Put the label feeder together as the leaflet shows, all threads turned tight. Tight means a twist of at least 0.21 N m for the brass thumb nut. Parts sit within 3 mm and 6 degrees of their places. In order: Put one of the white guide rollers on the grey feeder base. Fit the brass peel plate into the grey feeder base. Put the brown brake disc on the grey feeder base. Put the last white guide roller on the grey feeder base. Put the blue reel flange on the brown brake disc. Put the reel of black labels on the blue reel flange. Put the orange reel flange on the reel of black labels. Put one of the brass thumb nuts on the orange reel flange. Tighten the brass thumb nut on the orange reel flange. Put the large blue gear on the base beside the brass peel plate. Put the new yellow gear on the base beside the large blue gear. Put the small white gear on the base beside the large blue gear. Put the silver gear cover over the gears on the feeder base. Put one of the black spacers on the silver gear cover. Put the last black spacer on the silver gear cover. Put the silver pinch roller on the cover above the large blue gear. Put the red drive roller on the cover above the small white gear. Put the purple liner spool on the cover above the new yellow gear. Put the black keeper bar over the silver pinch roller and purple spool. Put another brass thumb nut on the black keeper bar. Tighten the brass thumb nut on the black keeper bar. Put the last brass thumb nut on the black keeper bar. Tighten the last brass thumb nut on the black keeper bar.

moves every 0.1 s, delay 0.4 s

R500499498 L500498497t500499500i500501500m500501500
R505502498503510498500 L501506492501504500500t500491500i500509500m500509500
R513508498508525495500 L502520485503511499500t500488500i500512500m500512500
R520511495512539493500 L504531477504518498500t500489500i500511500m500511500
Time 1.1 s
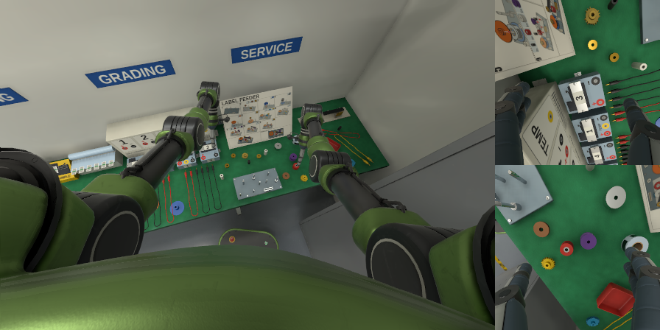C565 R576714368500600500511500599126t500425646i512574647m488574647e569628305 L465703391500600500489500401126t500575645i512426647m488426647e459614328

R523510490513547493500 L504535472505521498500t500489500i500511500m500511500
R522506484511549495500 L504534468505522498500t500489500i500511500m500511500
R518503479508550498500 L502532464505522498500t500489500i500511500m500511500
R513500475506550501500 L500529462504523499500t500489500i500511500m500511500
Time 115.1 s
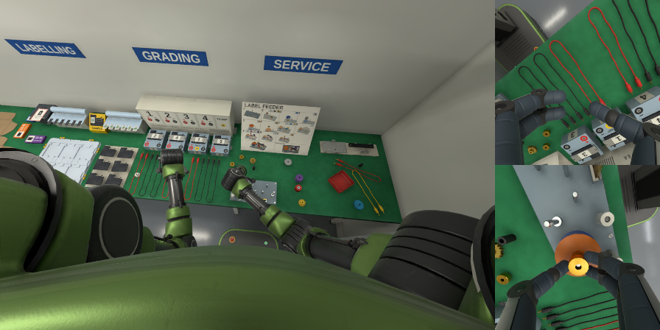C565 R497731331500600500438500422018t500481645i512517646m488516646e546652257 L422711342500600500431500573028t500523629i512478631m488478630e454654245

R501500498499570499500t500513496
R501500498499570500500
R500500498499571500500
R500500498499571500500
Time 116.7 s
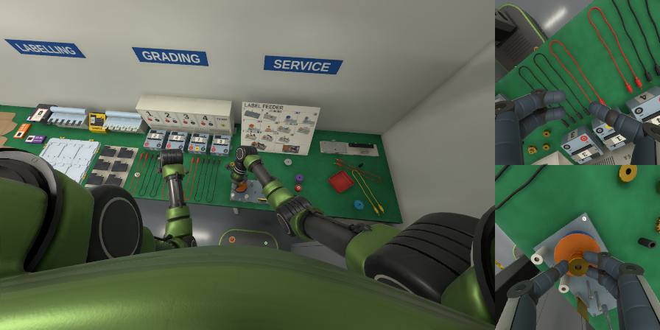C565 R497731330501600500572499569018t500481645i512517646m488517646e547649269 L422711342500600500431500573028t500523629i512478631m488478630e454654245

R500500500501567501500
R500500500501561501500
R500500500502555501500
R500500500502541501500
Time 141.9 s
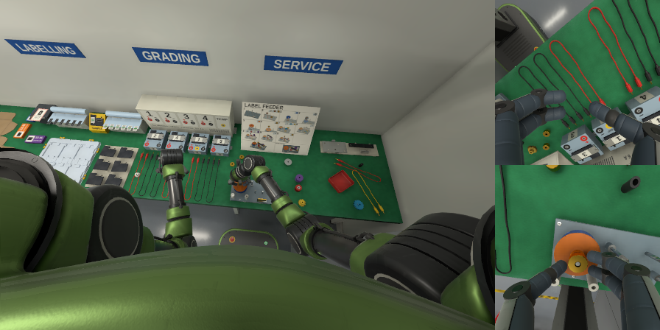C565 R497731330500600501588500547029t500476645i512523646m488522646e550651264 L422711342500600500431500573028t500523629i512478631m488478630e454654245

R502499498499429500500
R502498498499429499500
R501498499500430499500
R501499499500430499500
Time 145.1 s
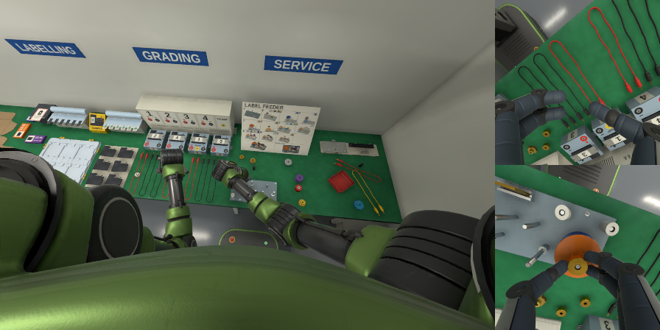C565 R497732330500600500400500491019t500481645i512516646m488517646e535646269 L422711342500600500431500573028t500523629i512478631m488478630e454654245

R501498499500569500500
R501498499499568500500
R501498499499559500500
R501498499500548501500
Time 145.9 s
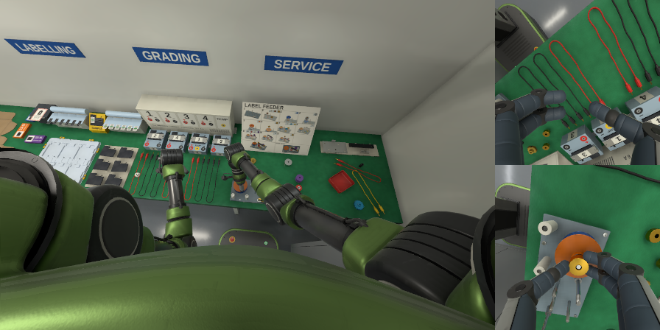C565 R497732329500600500496500600017t500482644i512516646m488517646e537642280 L423711342500600499431500573028t500523629i512478631m488478630e454654244

R501498499501537501500
R501498499501537501500 L501499498
R501498498501537501500
R501498498501536501500
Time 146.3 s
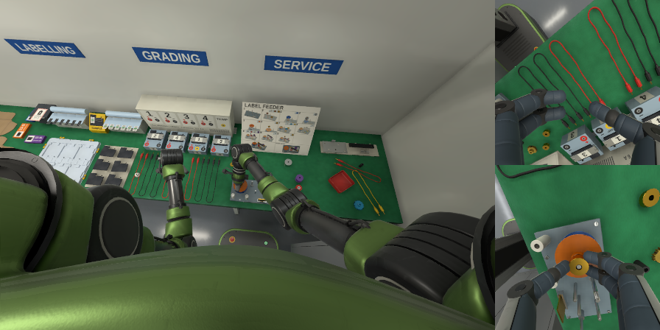C565 R497732329501600499533501594017t500482644i512517646m488517646e542645276 L422711342500600499431500573028t500523629i512478631m488478630e454654244

R501498498501536501500
R501498498500537501500
R501498498500537500500
R501498498501537500500
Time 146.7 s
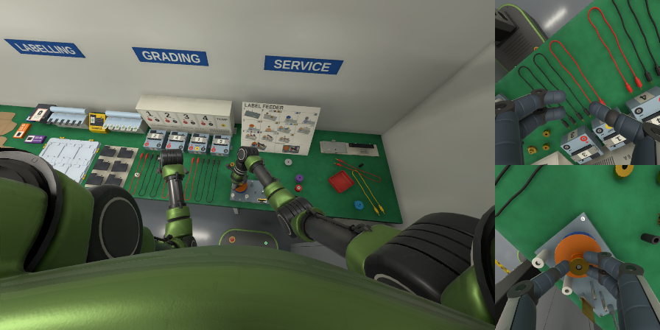C565 R497732330500600500570500571017t500482644i512517646m488517646e547648269 L422711342500600499431500573028t500523629i512478631m488478630e454654244

R501498499501536500500
R501498499501535501500
R501498498501529501500
R501498498501521501500t500520492i500484494m500481492
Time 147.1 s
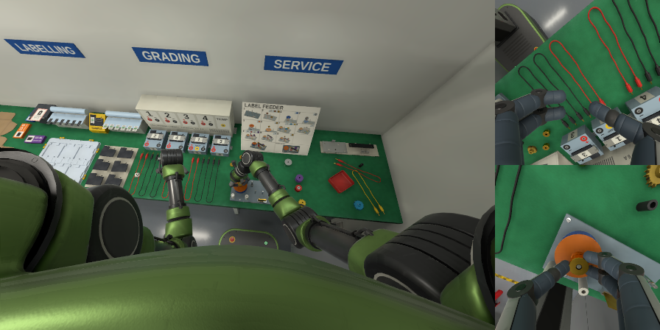C565 R497732330501600499596500530017t500482644i512517646m488517646e551651262 L422711341500600499431500573028t500523629i512478631m488478630e454654244

R501498498501516500500
R501499499500500500500
hold
hold
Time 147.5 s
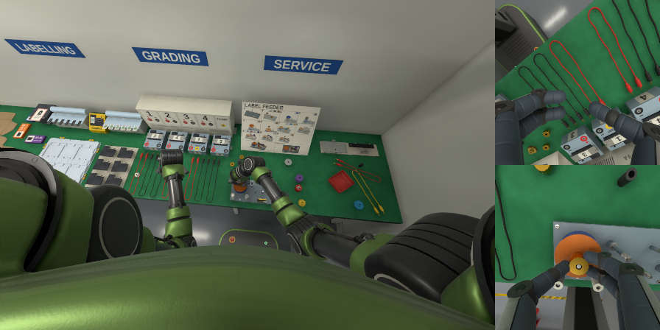C565 R497732330500600499600500500017t500482644i512517646m488517646e553653257 L422711342500600499431500573028t500523629i512478631m488478630e454654245

hold
hold
R501499499501501500500
R500499499501508500500
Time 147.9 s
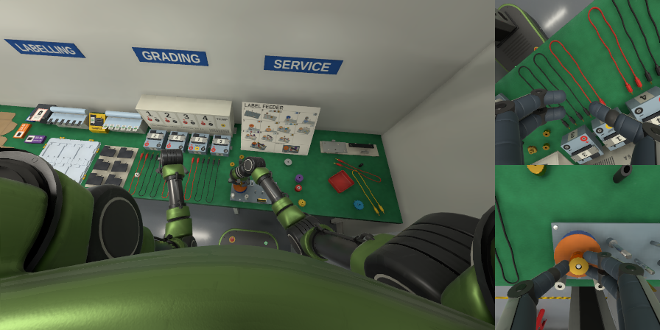C565 R497732330500600498600500500017t500482644i512516646m488517646e553653257 L422711342500600499431500573028t500523629i512478631m488478630e454654245

R500499499501515500500
R500499499501514500500
hold
hold
hold
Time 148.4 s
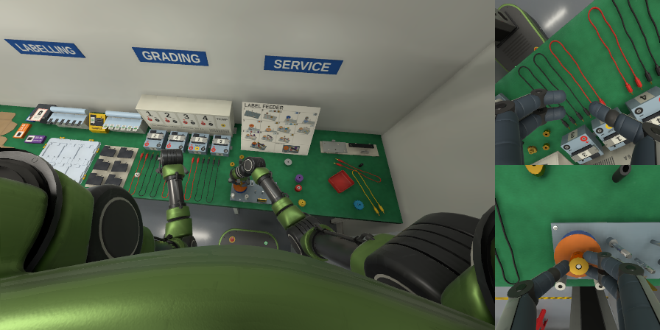C565 R497732330500600498600500493017t500482644i512516646m488517646e553653256 L422711342500600499431500573028t500523629i512478631m488478630e454654245

hold
R501499498501504500500
R501499498501506500500
hold
hold
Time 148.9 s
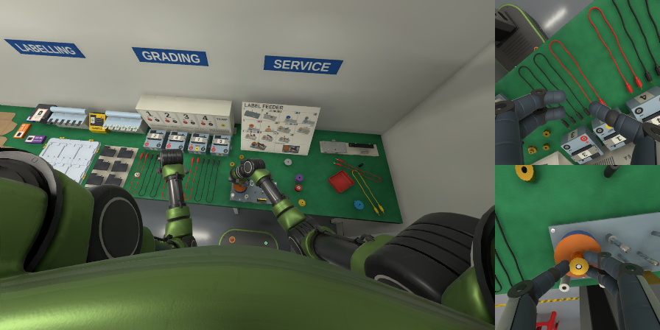C565 R496732330500600498599500486017t500482644i512516646m488517646e553653255 L422711342500600499431500573028t500523629i512478631m488478630e454654245

R500499499501502501500
hold
hold
hold
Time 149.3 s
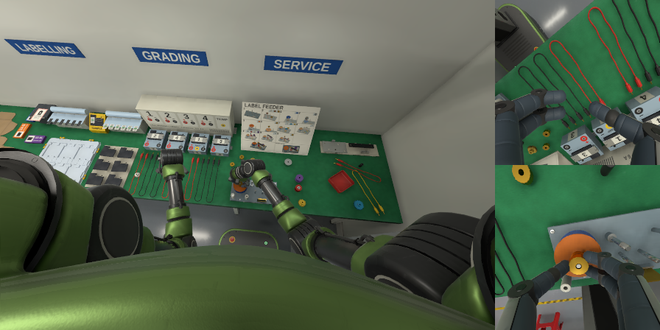C565 R497732330500600498598500482017t500482644i512517646m488517646e554653255 L422711342500600499431500573028t500523629i512478631m488478630e454654245

R501499499501509500500
R501499499501515500500
R500499499501515500500
hold
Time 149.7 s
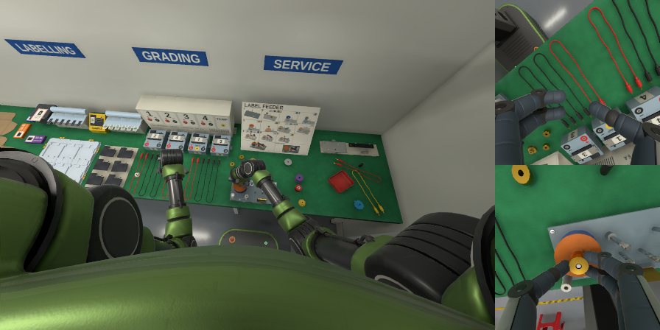C565 R496732330499600498598500481017t500482644i512517646m488517646e554653255 L422711342500600499431500573028t500523629i512478631m488478630e454654245

hold
Rt500520491i500483493m500483493
hold
hold
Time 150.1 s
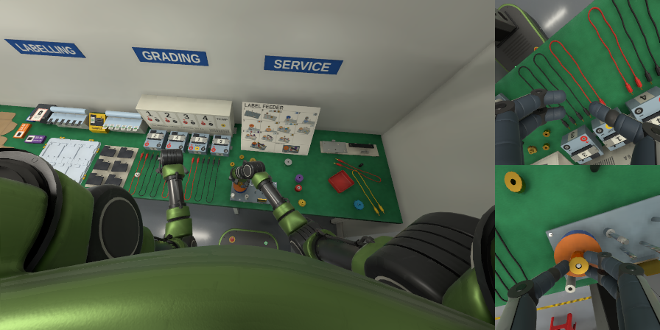C565 R497732330499600498595500468017t500482644i512517646m488516646e555653253 L422711342500600500431500573028t500523629i512478631m488478630e454654245

Rt500510496i500491497m500491497
R500498499t500500501i500499500m500499500
R500497499t500498500i500501500m500501500
R500495499t500497500i500503500m500502500
R500492499t500497499i500503499m500503499
R501490499t500495500i500505500m500506500
R501492499i500505500m500506500
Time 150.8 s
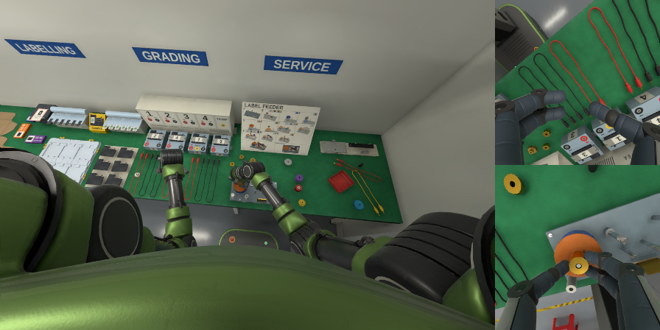C565 R496732330499600499594500467021t500480645i512518647m488518647e555654252 L422711342500600500431500573028t500523629i512478631m488478630e454654245

R501496499i500503500
Rm500502500
hold
hold
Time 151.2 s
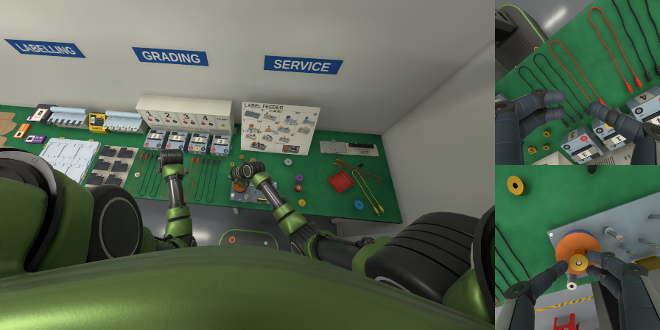C565 R496729330499600499594501467030t500476645i512523647m488523646e555654252 L422711342500600500431500573028t500523629i512478631m488478630e454654245

hold
hold
R500499500
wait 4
Rt500492502i500507502m500507502
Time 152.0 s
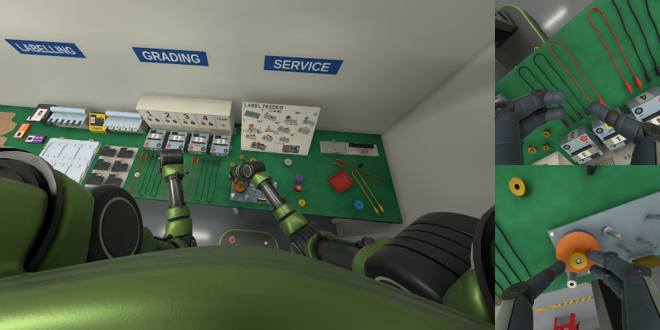C565 R496729330499600499594500466033t500475645i512524646m488524646e555654252 L422711342500600500431500573028t500523629i512478631m488478630e454654245

Rt500476505i500520504m500520504
Rt500464503i500539502m500539502
Rt500460499i500541499m500541499
Rt500472496i500528497m500528497
Rt500484496i500516496m500516496
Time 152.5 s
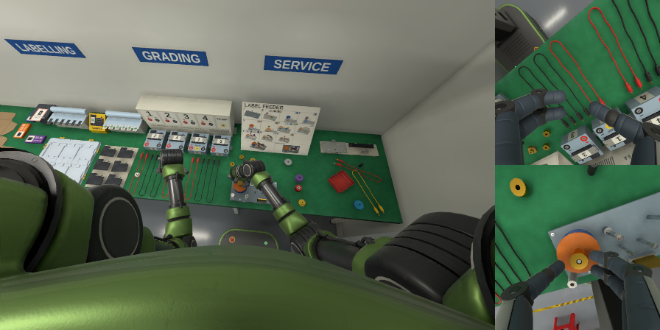C565 R496729330499600499594500466047t500467647i512531648m488531649e555654252 L422711342500600500431500573028t500523629i512478631m488478630e454654245

hold
Rt500497499
hold
Ri500501500m500501500
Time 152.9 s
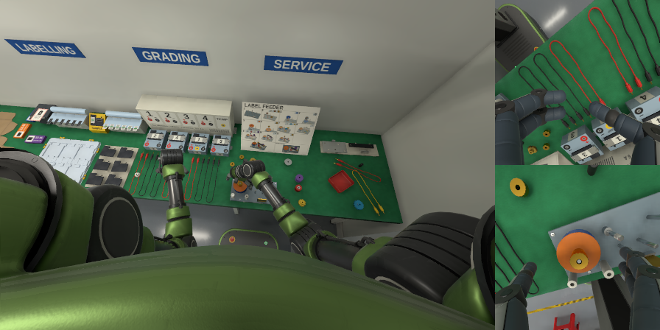C565 R496729330499600499594500466125t500428646i512570648m488570648e555654252 L422711342500600500431500573028t500523629i512478631m488478630e454654245

B502500500
B503500500
B504500500
B504500500
B505500501
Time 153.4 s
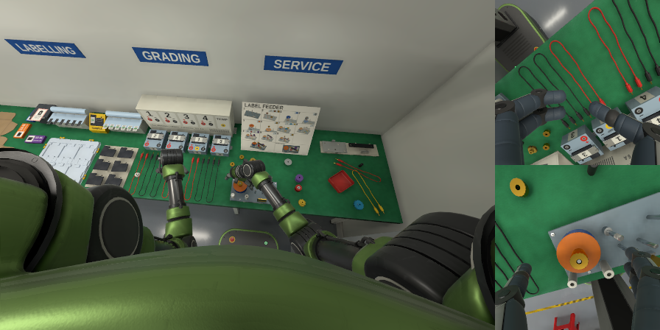C565 R496729331499600499594500466126t500425645i512574646m488574646e555654252 L422711342500600500431500573028t500523629i512478631m488478630e454654245

B505500501
B505500500
B504500500
B504500500
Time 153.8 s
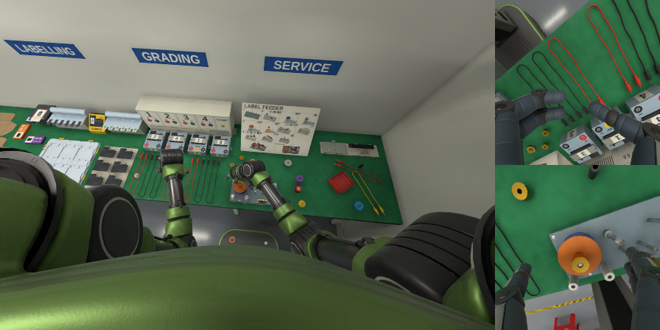C565 R496729330499600499594500466126t500425645i512574647m488574647e555654252 L422711342500600499431500573028t500523629i512478631m488478630e454654245

B503500500
hold
B501500500
hold
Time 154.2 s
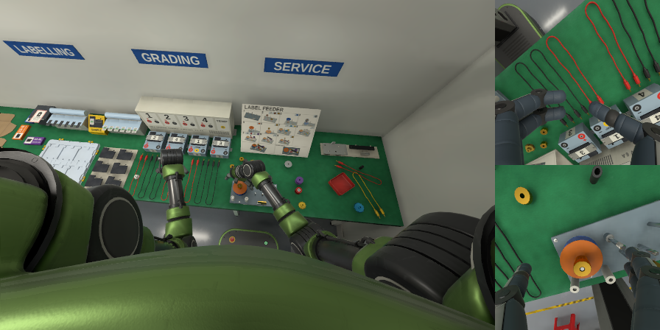C565 R496729330499600499594500466126t500425645i512574647m488574647e555654252 L422711342500600500431500573028t500523629i512478631m488478630e454654245

hold
hold
hold
hold
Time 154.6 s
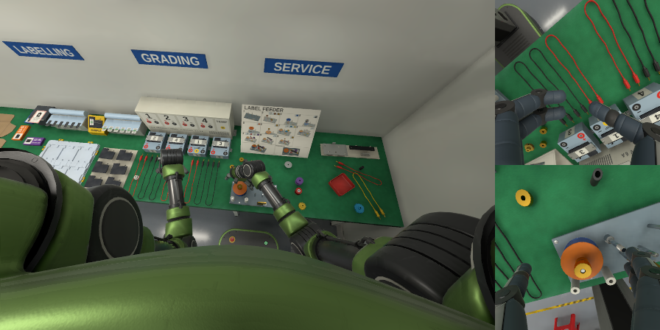C565 R496729330499600499594500466126t500425645i512574646m488574647e555654252 L422711342500600500431500573028t500523629i512478631m488478630e454654245

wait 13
R501486499
R501474499
R500475499
hold
hold
R501499499
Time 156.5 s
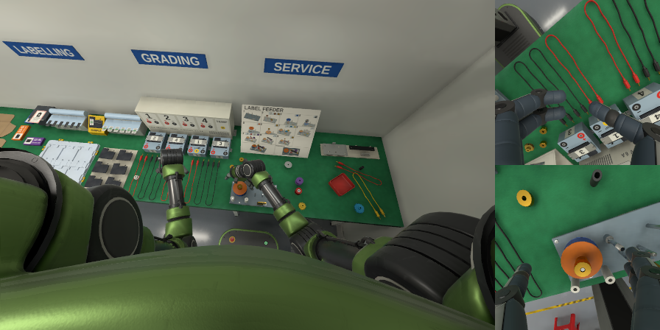C565 R496724330499600499594501466126t500425645i512574647m488574647e556654251 L422711342500600499431500573028t500523629i512478631m488478630e454654245

hold
B501500500
B508499501
B521499501
B534498502
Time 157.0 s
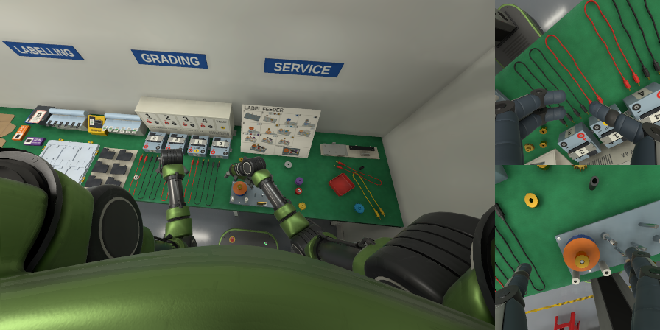C565 R496722330499600499594500467126t500425645i512574647m488574647e556654251 L422711342500600499431500573028t500523629i512478631m488478630e454654245

B539498502
B535498502
B524499501
hold
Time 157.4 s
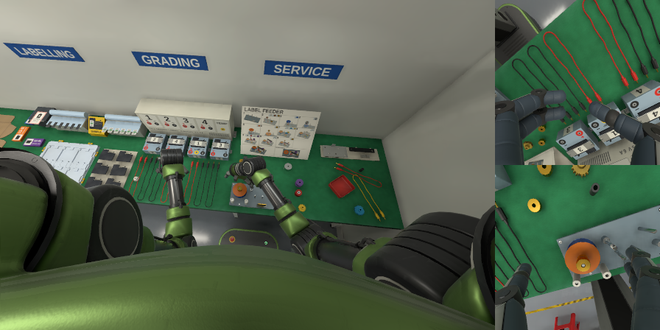C565 R497721332499600500594501466126t500425645i512574647m488574647e556654254 L423710344500600500431500573028t500523629i512478631m488478630e454655249

hold
hold
hold
hold
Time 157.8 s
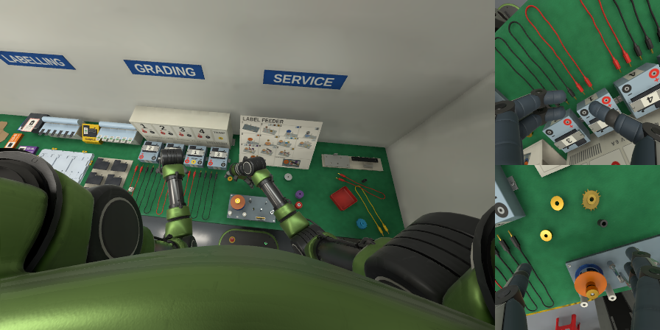C566 R496722327499600498594500466126t500425645i512574647m488574647e555654246 L422711339500600499431501573028t500523629i512478631m488478630e454654240

hold
hold
hold
hold
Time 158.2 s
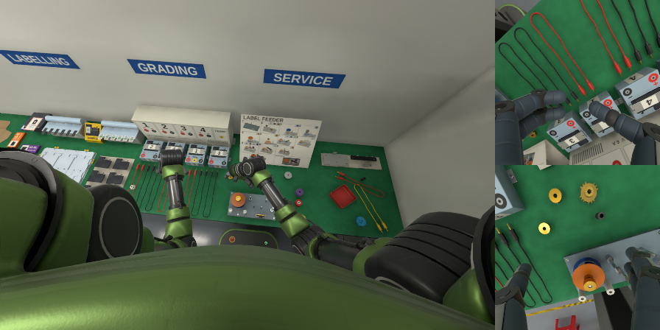C565 R497722332499600500594500467126t500425645i512574647m488574647e556654254 L422710343500600500431500573028t500523629i512478631m488478630e454655248

hold
hold
hold
R517492503500505500500t500503500i500497500m500497500
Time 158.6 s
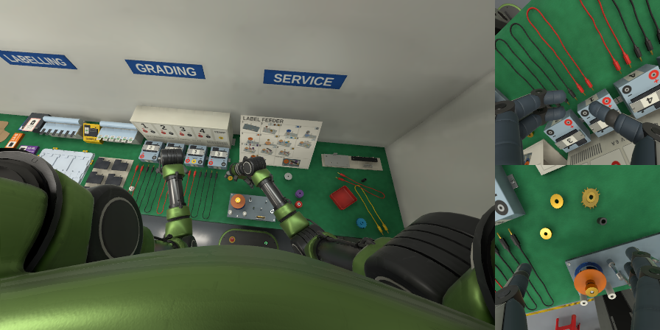C565 R496722330499600499594500466126t500425645i512574647m488574647e556654250 L422711341500600499431500573028t500523629i512478631m488478630e454654244

R534485506500511500500t500511500i500489500m500489500
R552483506500518500500t500512500i500488500m500488500
R562487506500521500500t500511500i500489500m500489500
R568493504500523500500t500511500i500489500m500489500
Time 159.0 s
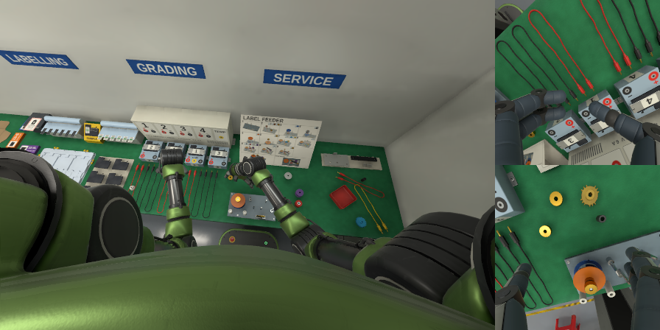C565 R499721331499600499593500464126t500427646i512572647m488572647e556654250 L422711342500600499431500573028t500523629i512478631m488478630e454654245

R570496504500524499500t500511500i500489500m500489500
R570499502500524499500t500511500i500489500m500489500
R569500501500524499500t500511500i500489500m500489500
R568500498501524499500t500511496i500489496m500489496
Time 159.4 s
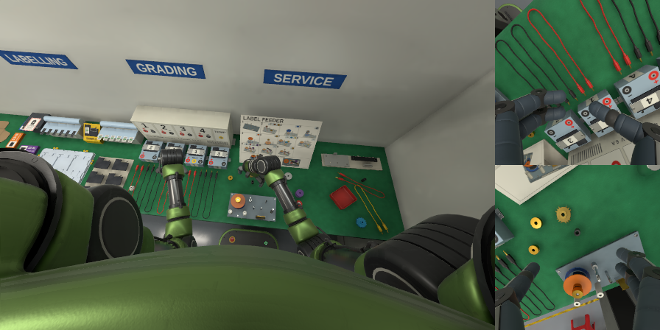C565 R520716333498600499581501442099t500441646i512557647m488557647e561655242 L422711342500600500431500573028t500523629i512478631m488478630e454654245

R567500496501525499500t500511491i500489491m500489491
R567499493500525499500t500513485i500487485m500487485
R567500492500524499500t500512487i500489487m500489487
R566500489500524499500t500512492i500489492m500489492
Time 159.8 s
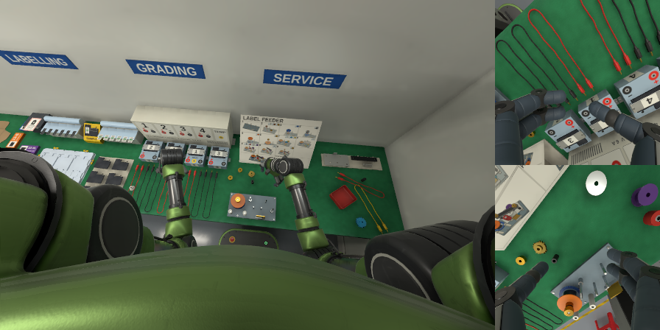C565 R541716333498600499564501423075t500453645i512545646m488545646e563654234 L422711342500600499431500573028t500523629i512478631m488478630e454654245

R565500488500524498500t500511497i500490497m500490497
R564500485500525498500t500507499i500494499m500494499
R564500483500524499500t500506500i500495500m500495500
R564500481500524499500t500501500i500499500m500499500
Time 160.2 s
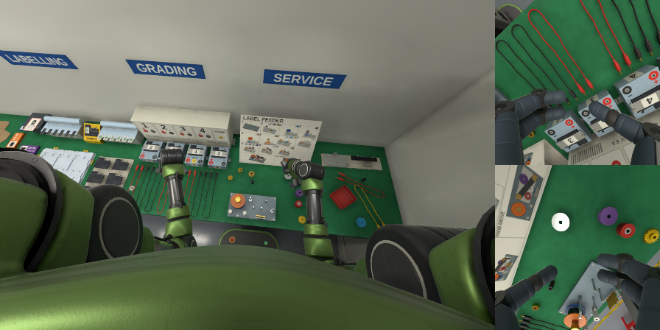C565 R564716331498600500538501408044t500469630i512530631m488530631e560654229 L422711342500600500431500573028t500523629i512478631m488478630e454654245

R563500479500524499500t500504498i500497499m500497499
R562500477500524499500t500502500i500497500m500497500
R561500474500525499500t500504498i500497499m500497499
R561500472499525499500t500507497i500495498m500495498
